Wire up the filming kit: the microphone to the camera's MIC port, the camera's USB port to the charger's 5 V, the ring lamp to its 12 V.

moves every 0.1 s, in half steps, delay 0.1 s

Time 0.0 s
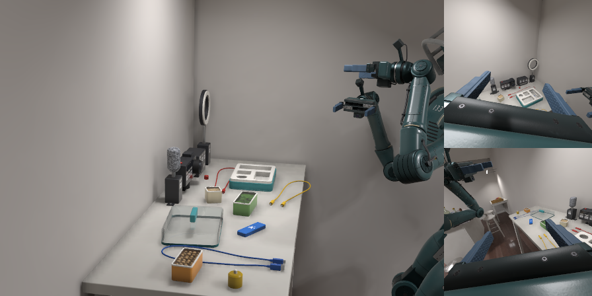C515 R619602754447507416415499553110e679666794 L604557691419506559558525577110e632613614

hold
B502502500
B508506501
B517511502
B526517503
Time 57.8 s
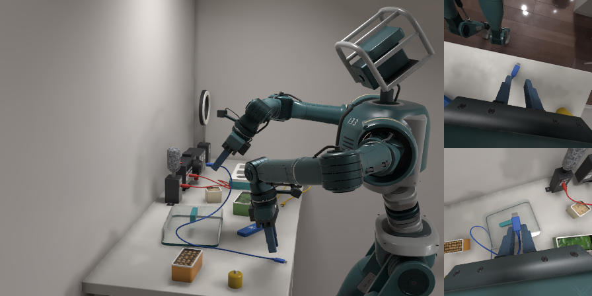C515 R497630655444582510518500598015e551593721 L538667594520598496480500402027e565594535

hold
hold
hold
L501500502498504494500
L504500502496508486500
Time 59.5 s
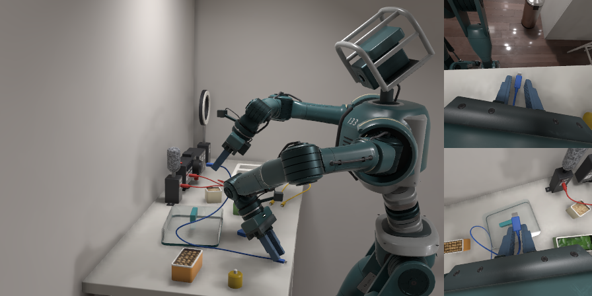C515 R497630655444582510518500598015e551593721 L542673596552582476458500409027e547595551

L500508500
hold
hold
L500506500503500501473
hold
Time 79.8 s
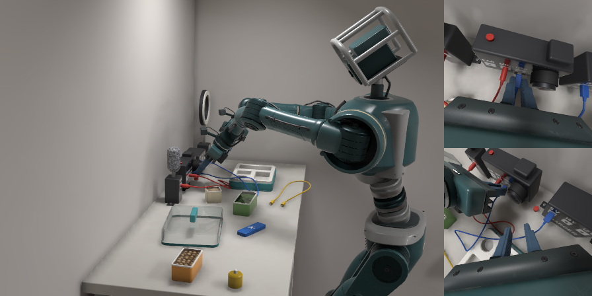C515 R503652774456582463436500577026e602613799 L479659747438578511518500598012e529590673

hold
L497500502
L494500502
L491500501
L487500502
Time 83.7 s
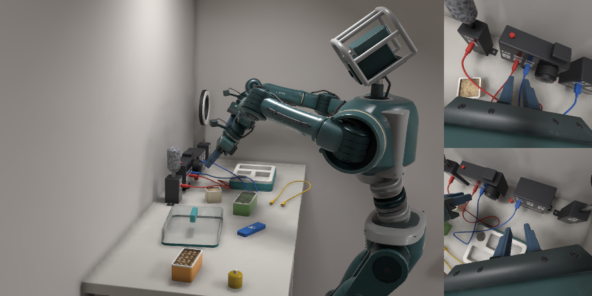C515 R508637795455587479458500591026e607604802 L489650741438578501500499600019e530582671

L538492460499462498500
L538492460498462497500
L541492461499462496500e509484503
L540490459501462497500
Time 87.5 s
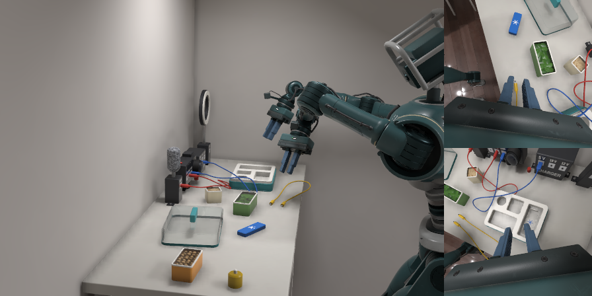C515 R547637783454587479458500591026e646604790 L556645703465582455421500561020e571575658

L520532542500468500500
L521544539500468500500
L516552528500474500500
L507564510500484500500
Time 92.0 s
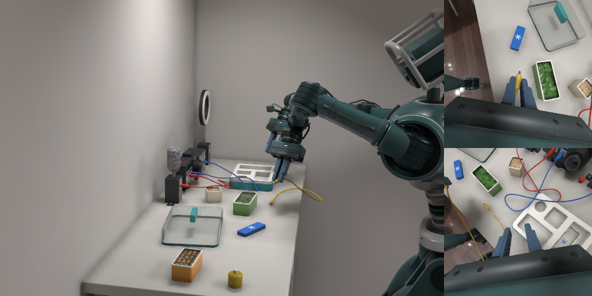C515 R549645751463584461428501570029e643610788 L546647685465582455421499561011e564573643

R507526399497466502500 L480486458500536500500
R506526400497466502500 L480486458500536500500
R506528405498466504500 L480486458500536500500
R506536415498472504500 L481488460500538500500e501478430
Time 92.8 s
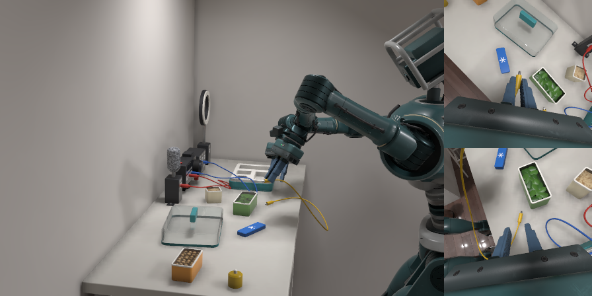C515 R551661716479582447407500537029e631620778 L538641668447582479463500593011e562564614

R498546489500500500500 L492492477500522500500
R498524497 L496496486500512500500
hold
hold
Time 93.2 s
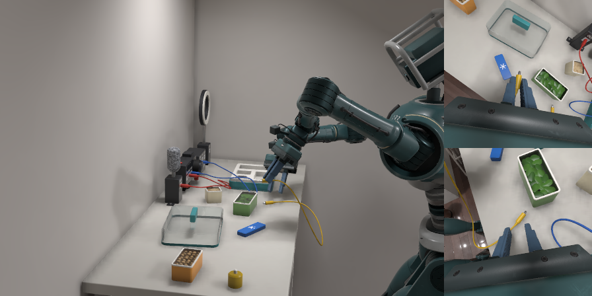C515 R550669714479582447407500537029e631624776 L537640664444582487476500597011e564565603

hold
hold
hold
hold
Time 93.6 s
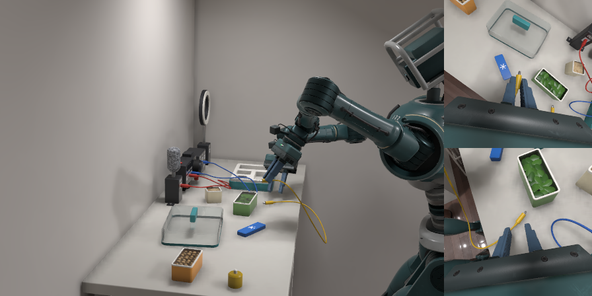C515 R550669714478582447407500537029e631624776 L537640664444582486476500597011e564565603

R498498501
hold
hold
hold
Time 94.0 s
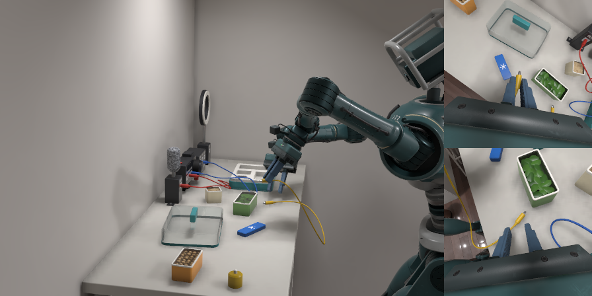C515 R550668715478582447407500537029e631624776 L537640664445582486476500597011e564565603

hold
hold
R499502496500506500500
R498502494500516500500
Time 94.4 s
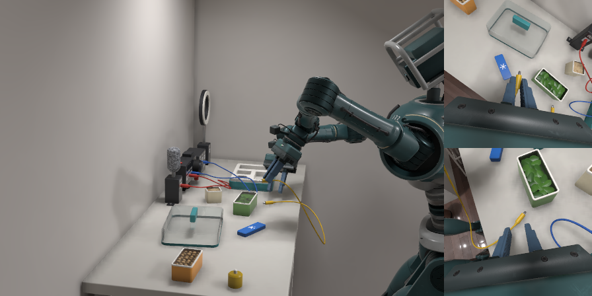C515 R550668714478582447407500537029e631624776 L537640664445582486476500597011e564565603

R496502493500526500500
R493502493499532498500
R492504491499536498500
R492504491500536500500
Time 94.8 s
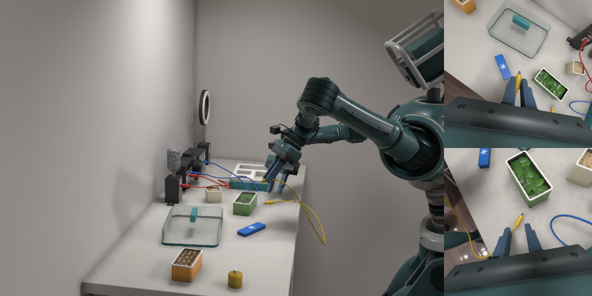C515 R549669713469582452416500555029e632624777 L537640664445582486476500597011e564565603

R493502490500536500500
R494502492500536500500
R493502493500536500500
R493504493500536500500e492496496
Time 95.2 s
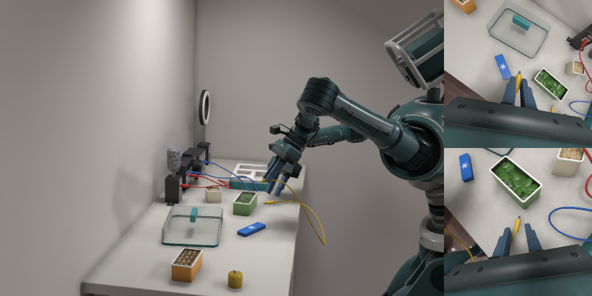C515 R548669711457582462433500574029e632624777 L537640664445582486476500597011e564565603

R493504490500536500500
R494504492500536500500
R496504493500536500500
R497506495500534500500
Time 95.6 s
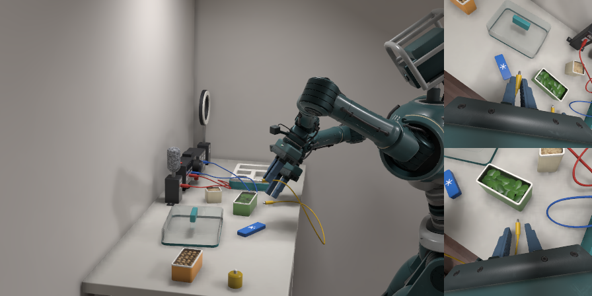C515 R546670709450582472452500587029e630624775 L537640664445582486476500597011e564565603

R497510495500524500500
R498518497500512500500
R500522500500504500500
R500524500
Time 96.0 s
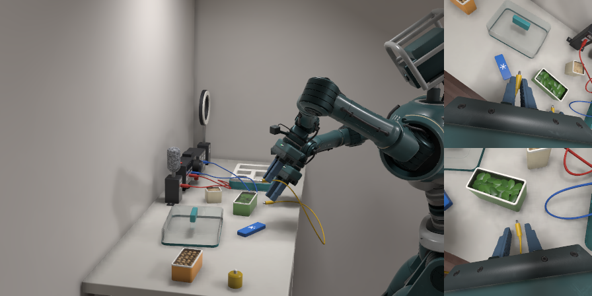C515 R546673708445582482468500595029e629627773 L537640664445582486476500597011e564565603

R500520500
R500514500
hold
hold
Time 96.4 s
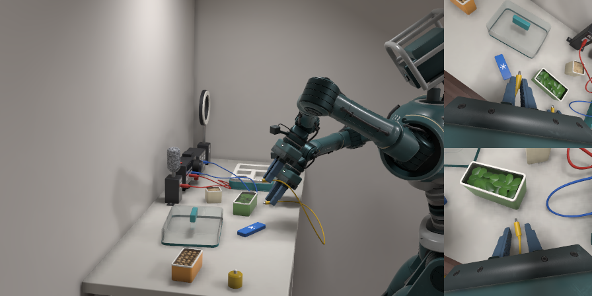C515 R546676708445582482468500595029e629628772 L537640664445582486476500597011e564565603

hold
hold
R500504500499500498471
hold
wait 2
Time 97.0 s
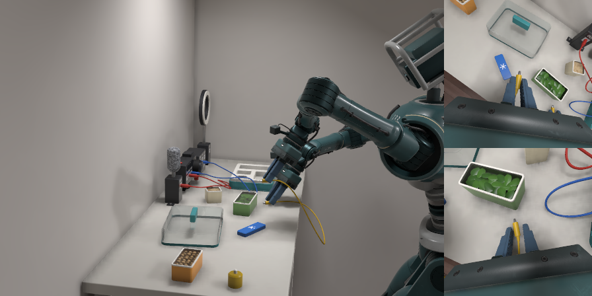C515 R546676709445582482468500595021e629628772 L537640664445582486476500597011e564565603

R503502493
hold
L498500501
hold
hold
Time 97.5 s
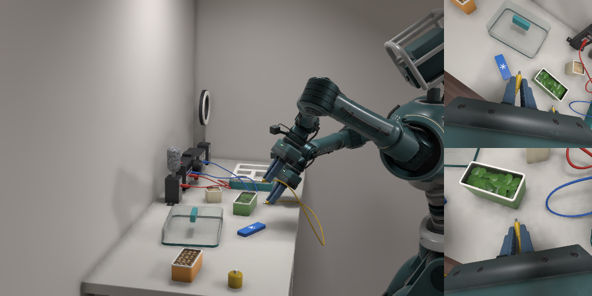C515 R546676709445582482468500595011e629628772 L537640664445582486476500597011e564565603

hold
R500500500 L500500500500502500500
R500486500 L498494497500506500500
R500466500 L494484492499514498500
R499438503 L490476485501522497500
R501424504 L486470483499530496500
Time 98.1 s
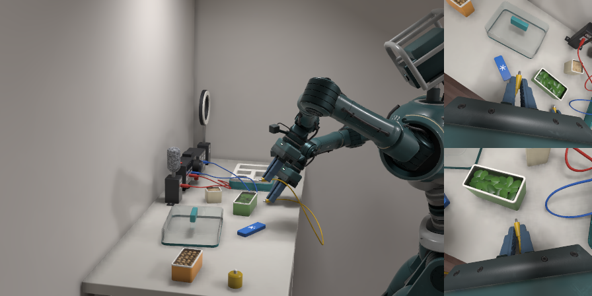C515 R546673709446582481468500595011e629627773 L536639663444582489481501598011e564565601

R502416503 L485466481499532496500
R502416503 L485464481499532496500e517522431
R503416508502502499500 L487466480499532496500
R502418511501506497500 L487466480499532496500
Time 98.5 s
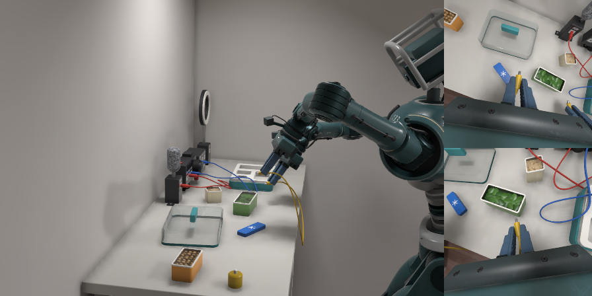C515 R546656710445582481468500595011e627619774 L533632659446584501503501600011e568567587

R504420517501512497500e494452506 L485466481499532498500
R504422521499516496500e492448503 L485466481498532497500
R505424530501522494500 L487466480499532496500
R506428534500526493500 L488466482499532496500
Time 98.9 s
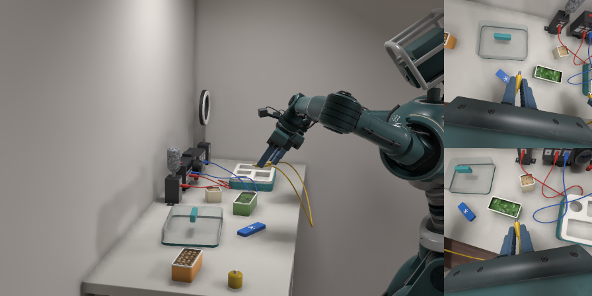C515 R547639713446583486475500597011e626609775 L531625655449585512526502597011e572571576

R508428538500530493500 L488464482499532496500
R509430539502532492500 L488466482499532496500
R510430541502534492500 L488466479499534496500
R509432539502532492500 L488468479499532496500
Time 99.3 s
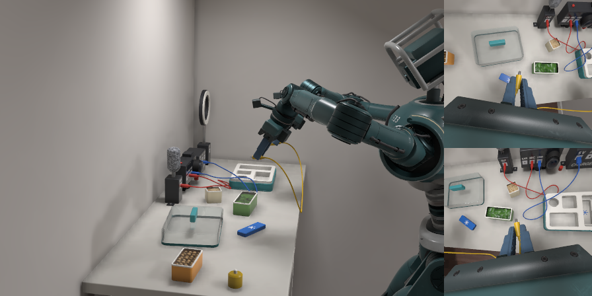C515 R548626720448585496493501600011e625600775 L528618652455587521545501589011e576575568

R508444533500526493500 L492474484498526497500
R504460524499520496500 L493480490499518498500
R502478513501512497500 L497490495500510500500
L499496498
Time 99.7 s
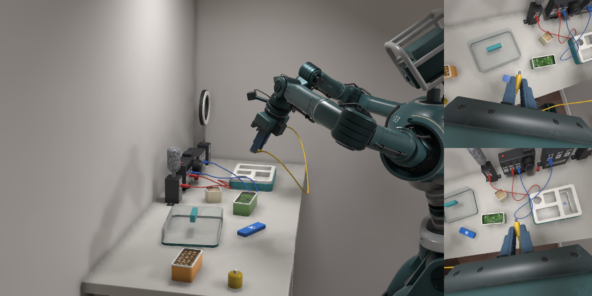C515 R550612728453588507516500599011e624592774 L526612648463588530563500578011e578577565

hold
hold
hold
hold
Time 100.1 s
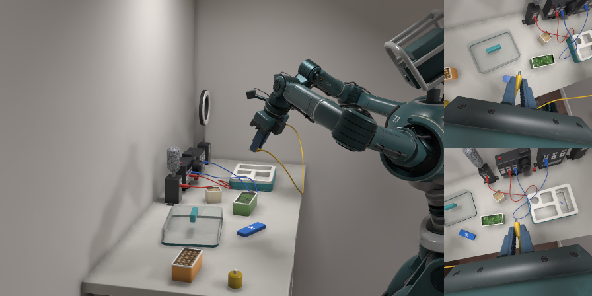C515 R550611728454588509518500598011e624591773 L526612648464588530564500577011e578577565

R500502500
hold
hold
hold
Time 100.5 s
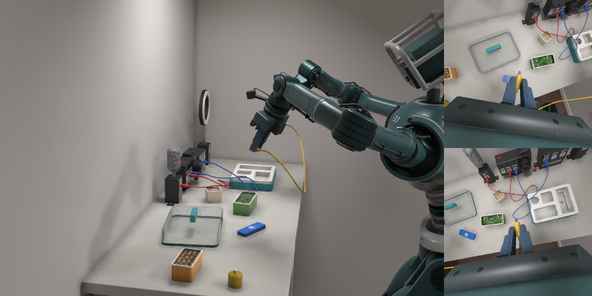C515 R550612728454588509518500598011e624591773 L526612648464588530564500577011e578577565

hold
hold
hold
hold
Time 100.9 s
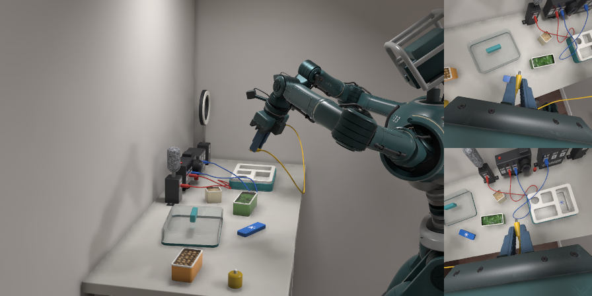C515 R550612728454588509518500598011e624591773 L526612648464588530564500577011e578577565

hold
B504500498
B514498492
B528496484
B542494477
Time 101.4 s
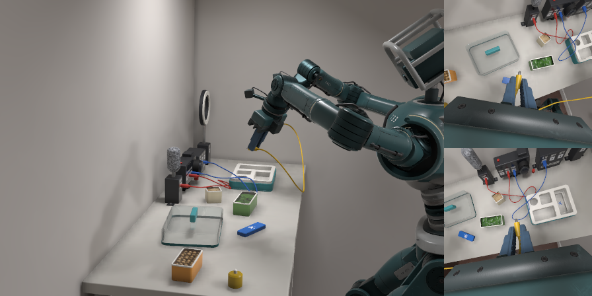C515 R548611731454588510519499598011e623591775 L523611651464588531565500576011e575577567

B553493471
B560492467
B562491466
B559491467
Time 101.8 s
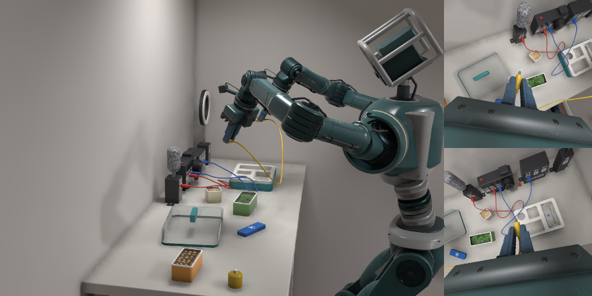C515 R537612751455588513526500596011e615591789 L506612673466588534571500571011e551577586

B552492471
B542494476
B528496484
B513499492
